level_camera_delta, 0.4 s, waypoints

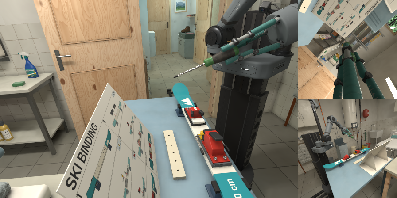R 227 117 508, -92 39 0, -2 -5 -100, 31. Base. Camera 471, -3 45 89, 100 7 0

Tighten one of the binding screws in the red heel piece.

R492502462438538464485 B500500500
